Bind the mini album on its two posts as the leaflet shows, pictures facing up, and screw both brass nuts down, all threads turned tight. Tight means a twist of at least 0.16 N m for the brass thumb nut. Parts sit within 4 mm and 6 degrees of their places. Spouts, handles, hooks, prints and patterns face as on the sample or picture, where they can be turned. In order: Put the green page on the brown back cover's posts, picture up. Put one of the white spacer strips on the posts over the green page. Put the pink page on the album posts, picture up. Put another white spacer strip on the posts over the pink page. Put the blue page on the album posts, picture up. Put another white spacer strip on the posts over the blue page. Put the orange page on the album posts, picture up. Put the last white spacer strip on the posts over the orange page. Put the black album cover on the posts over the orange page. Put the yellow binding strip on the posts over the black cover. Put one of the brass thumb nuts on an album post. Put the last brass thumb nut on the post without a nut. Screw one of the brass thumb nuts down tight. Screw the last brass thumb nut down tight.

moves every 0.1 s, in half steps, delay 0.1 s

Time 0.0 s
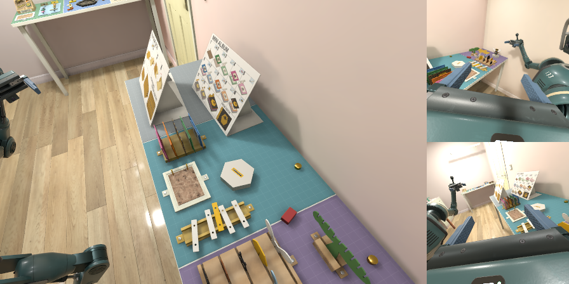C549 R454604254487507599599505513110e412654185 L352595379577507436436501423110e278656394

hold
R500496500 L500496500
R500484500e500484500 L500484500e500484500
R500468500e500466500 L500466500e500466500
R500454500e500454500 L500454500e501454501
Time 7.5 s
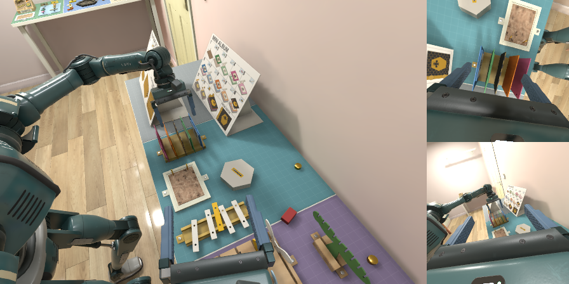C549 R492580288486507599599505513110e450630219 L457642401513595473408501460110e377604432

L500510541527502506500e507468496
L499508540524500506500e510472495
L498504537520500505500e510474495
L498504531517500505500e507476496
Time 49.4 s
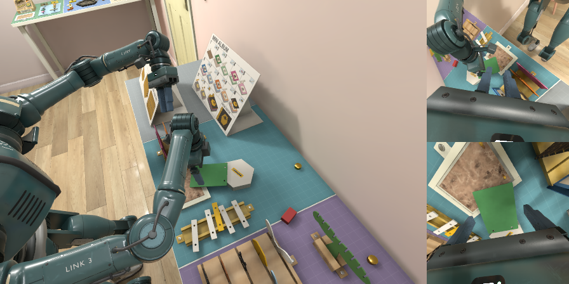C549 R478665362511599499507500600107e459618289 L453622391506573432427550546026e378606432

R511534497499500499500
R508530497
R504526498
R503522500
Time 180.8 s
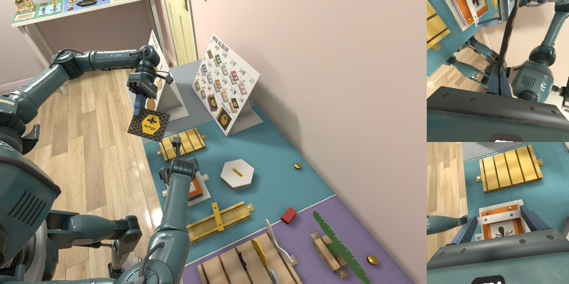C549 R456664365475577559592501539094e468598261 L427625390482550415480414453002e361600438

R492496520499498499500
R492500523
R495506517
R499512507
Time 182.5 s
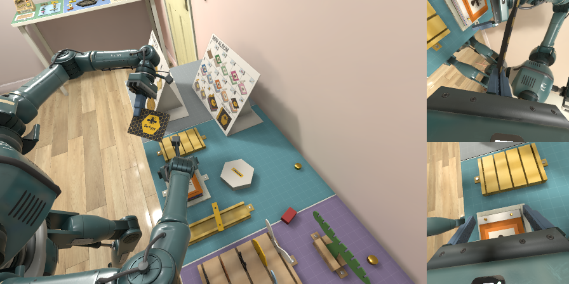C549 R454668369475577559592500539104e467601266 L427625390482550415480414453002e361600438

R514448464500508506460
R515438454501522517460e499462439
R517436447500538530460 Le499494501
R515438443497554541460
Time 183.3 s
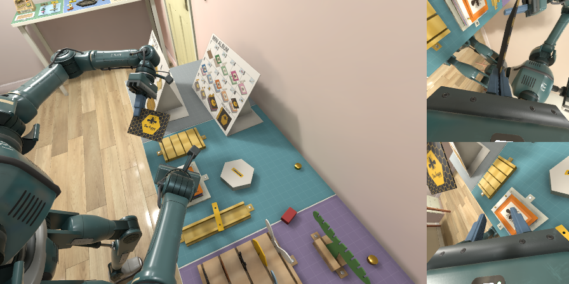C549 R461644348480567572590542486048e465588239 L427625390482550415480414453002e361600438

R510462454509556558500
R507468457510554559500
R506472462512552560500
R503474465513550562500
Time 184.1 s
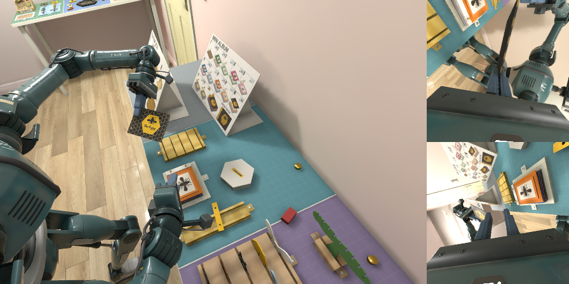C549 R463632332494538592497592462026e452591211 L427625390482550415480414453002e361600438

R498492479525532564500
R498496482523524554500
R498498485520520549500
R498498487520518546500
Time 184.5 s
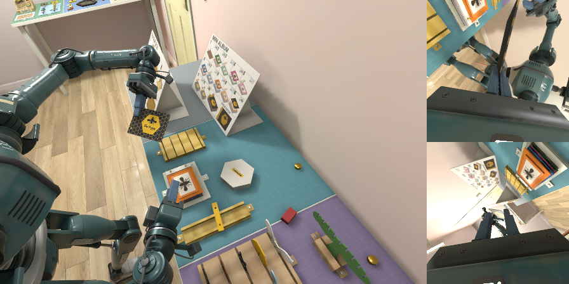C549 R463631327502521598450585483026e445603202 L427625390483550415480414453002e361600438

R497498492521514545500
R497502492521512542500
R497502492520512543500 L501500496
R497502492523510546500 L507500484
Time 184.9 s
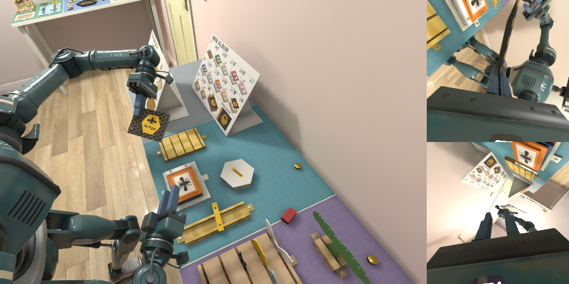C549 R463631324508508599424565501026e439614199 L427625390483550415480414453002e361600438

R497502492527508550500 L513500471
R498504490529508557500 L519502463
R495506490533506564500e462558500 L522502453
R494508492536504570500 L525502447
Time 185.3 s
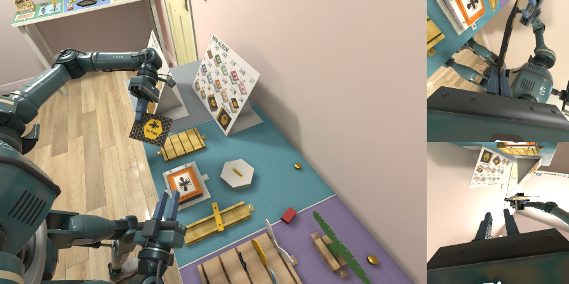C549 R462631322514493599406529516026e432626197 L430626384482550415480414453002e364600438

R494508495538500571500 L528502444
R494510497539496572500 L528502444
R496510499541492571500 L528502444
R496510502540488568500 L526502445e535496486
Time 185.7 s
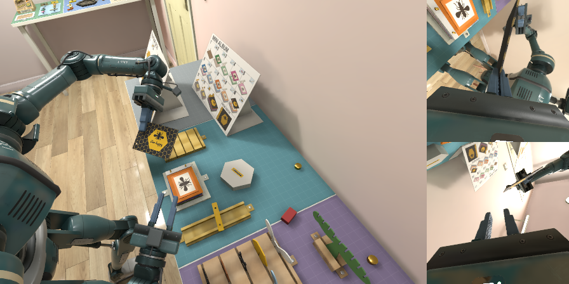C549 R461633321523474594405473516026e425637199 L436626372482550415480414453002e371600435

R495510506540484568500 L526502445e538492486
R495510506540480568500 L528500447
R496510507539478567500 L528500447
R496508510539474564500 L525502450
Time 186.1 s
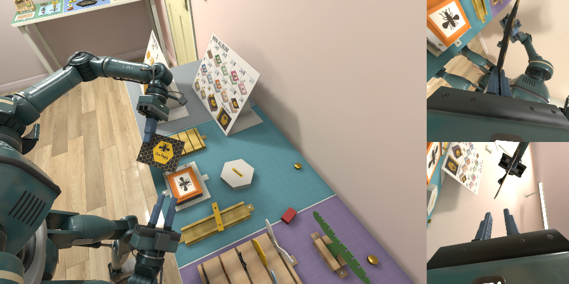C549 R460636322528459587430429489026e423644203 L442626360482550415480414453002e379599432

R498506514539472561500 L521502457
R498508514534474554500 L515500470
R499506510527480542500 L507500487
R499502507516486526500
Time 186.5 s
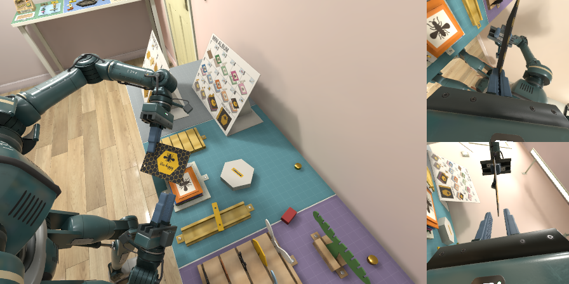C549 R460637325532449580469414458026e425649209 L446627352482550415480414453002e385600428

R500500503507494512500
hold
hold
hold
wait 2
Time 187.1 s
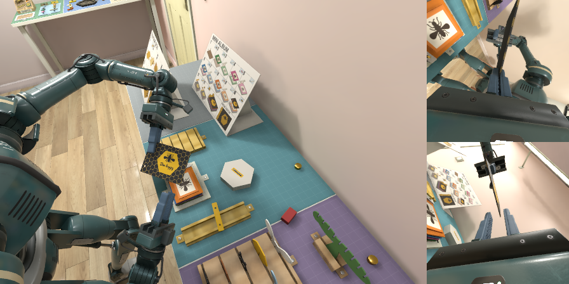C549 R460637325533448579479415452026e425651211 L445627352483550415480414453002e386600428

hold
R505492513497500500500
R508484524496500502500
R509480528
R509482525497500500500
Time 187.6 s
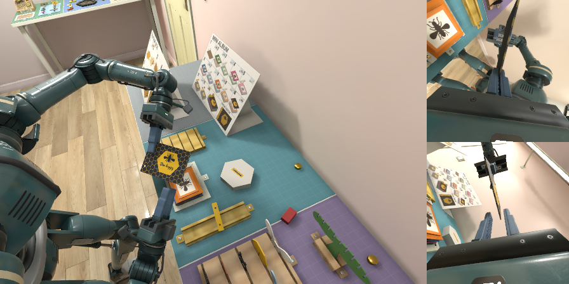C549 R461635328533449579479414454026e425652212 L445627352483550415480414453002e386600428

R511484524
R509484522
R508486521
R506488520
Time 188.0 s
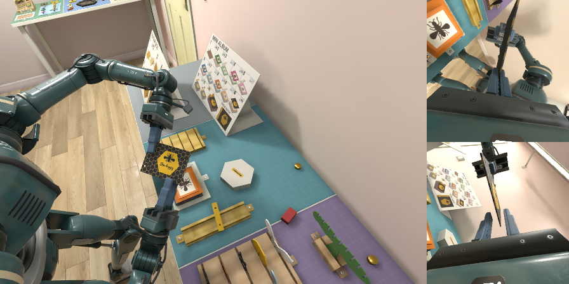C549 R463632333533450580479413455026e427654216 L445627352483550415480414453002e386600428

R505492513
hold
hold
R500500500500498500495
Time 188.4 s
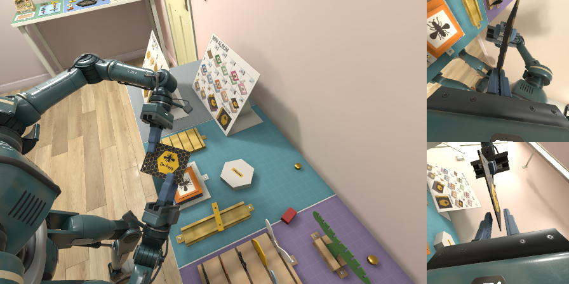C549 R464630335534450580479413455026e427656219 L445627352483550415480414453002e386600428

hold
hold
R500500500500500500495
hold
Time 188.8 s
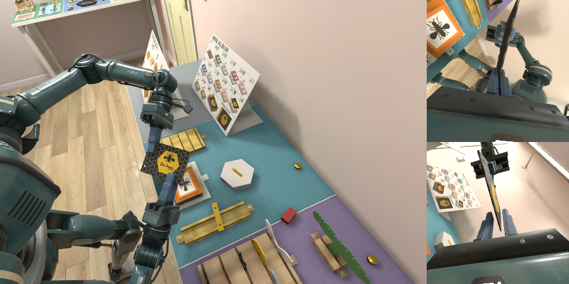C549 R464630335533450580480413454017e428655219 L445627352483550415480414453002e386600428

R500500500500500500495
hold
R500500500500500500497
hold
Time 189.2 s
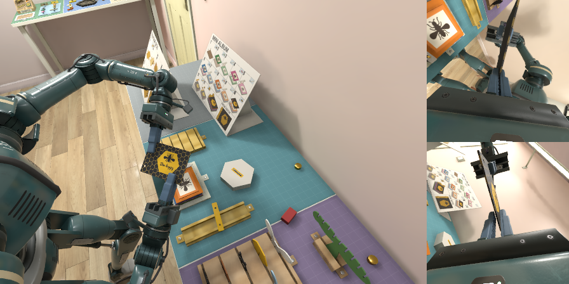C549 R464630335533450580480413454007e428655219 L445627352483550415480414453002e386600428

R500500500500500500497
hold
hold
hold
R500502500500500500497
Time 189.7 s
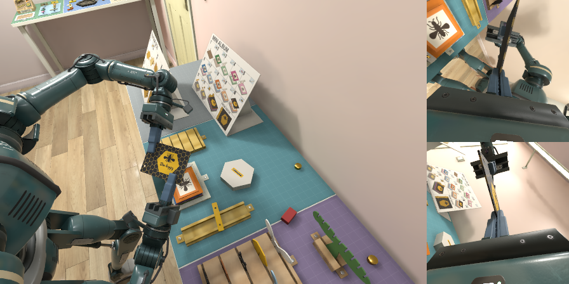C549 R464630335533450580479413454001e428655219 L445627352483550415480414453002e386600428

hold
hold
R500500500
L500498500499500499524
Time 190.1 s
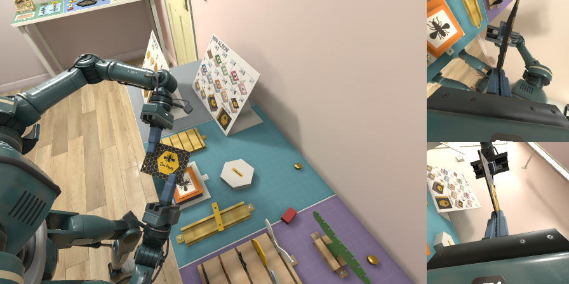C549 R464630335533450580479414454001e428655219 L445627352483550415480414453002e386600428

hold
L500500500500500500500
hold
hold
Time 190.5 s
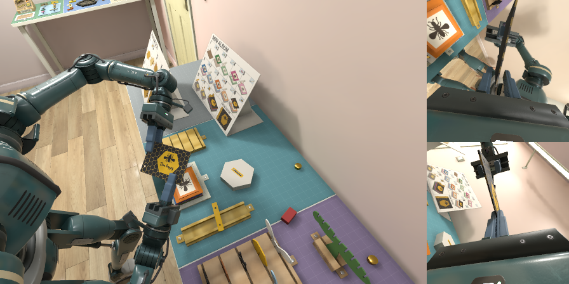C549 R464630335533450580479413454001e428655219 L445626352483550415480414454026e385600428

hold
L500500503
L502492515
L507482531
L508476541
L508476541
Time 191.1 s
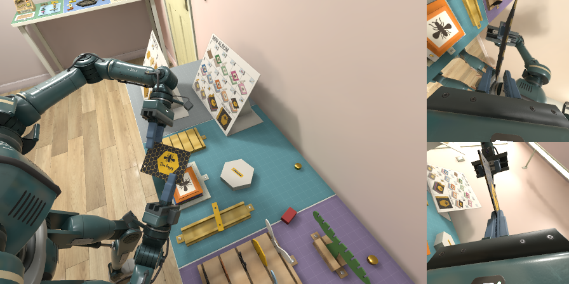C549 R464630335533450580479413454001e428655219 L446625355483550415480414453026e385599428

Re510492498 L505484527
Re518484498
R500502500500502500500e520482497
R500508500496506502500e501498499 L502496510
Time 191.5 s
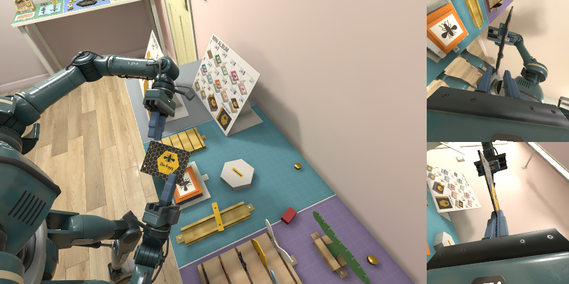C549 R464630336533450580479413454001e430654219 L447621361483550415480414453026e384598429

R500514503493512504500e477520504 L503490520
R497520506488520507500e452538510 L503490517500500497500
R497524506485526508500 L500496506500502494500
R497528506483528509500 L500502500501506490500
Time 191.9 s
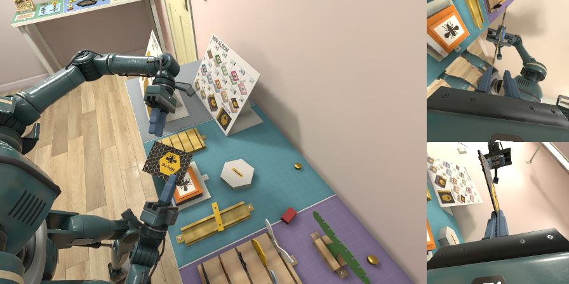C549 R464633336541455579478411461001e426657219 L448620364483550415480414454026e384597429

R497528506483528509500 L500506497502508486500
R497528506483530509500 L500510497502510480500
R499530504482530508500 L497512497503510476500
R499530504482530508500 L497518494503512473500
